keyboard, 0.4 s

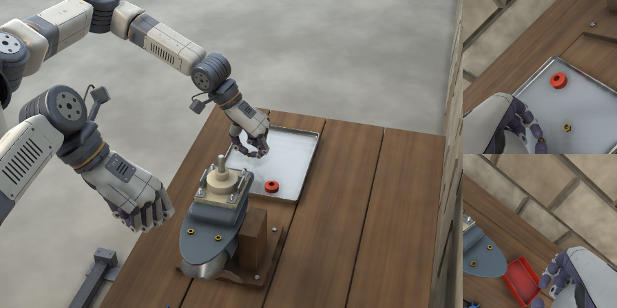R -157 724 744, -1 100 0, 95 1 -30, 5, tips 17 33 106, 18 61 108, 6 44 74, -10 40 66, -21 39 60. L 19 992 1243, 0 100 -1, -89 0 46, 0, tips 18 -35 106, 18 -56 108, 7 -45 62, -10 -43 56, -22 -42 51. Base. Camera 1012, -2 62 78, 100 3 0

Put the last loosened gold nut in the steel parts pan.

R> x1 L> f14
